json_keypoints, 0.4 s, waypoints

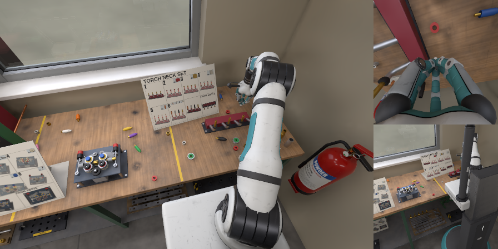R 665 -323 950, 0 0 -100, 36 -93 0, 4, tips 0 -9 147, 10 -3 147, 6 9 147, -6 8 148, -9 -3 148. Base. Camera 16 168 1702, 59 -14 -80, -23 -97 0
{"arm": {"points": [664.4, -322.1, 1069.5, 660.5, -311.6, 949.4, 669.0, -333.6, 949.6], "thumb": [0.0, -9.1, 146.7], "index": [9.5, -3.1, 147.2], "middle": [5.9, 8.5, 146.8], "ring": [-5.9, 7.9, 147.5], "little": [-8.8, -2.6, 147.7]}, "base": [0.0, 0.0, 0.000]}

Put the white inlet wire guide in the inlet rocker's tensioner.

{"arm": {"points": [664.3, -324.4, 1069.2, 660.9, -315.2, 949.2, 668.0, -333.9, 949.3], "thumb": [0.0, -3.8, 144.1], "index": [0.0, -0.1, 141.7], "middle": [1.5, 2.1, 142.6], "ring": [0.1, -1.0, 141.3], "little": [2.6, 0.4, 141.2]}, "base": [-1.1, 18.4, 0.000]}
